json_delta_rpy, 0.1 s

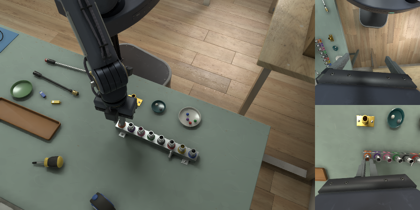R 415 -499 67, -1 1 -100, 95 31 -1, 12. L 370 -76 333, 0 0 -100, 0 100 0, 110. Camera 724 -766 808, -28 44 -85, 83 56 2

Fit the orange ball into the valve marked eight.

{"right": {"position": {"x": -5.7, "y": 4.5, "z": 15.5}, "rotation": {"roll": 0.1, "pitch": 0.1, "yaw": 0.0}, "grip": 0.47}}
